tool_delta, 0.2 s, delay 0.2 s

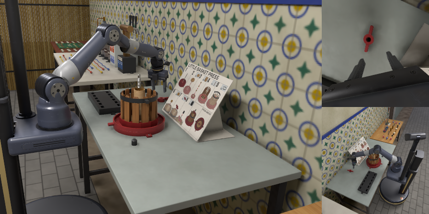R 3 490 1722, 9 98 18, 89 0 -46, 64. Base. Camera 587, 1 33 94, 100 -3 0

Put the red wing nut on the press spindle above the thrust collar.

R549489552499506504500 B500500500
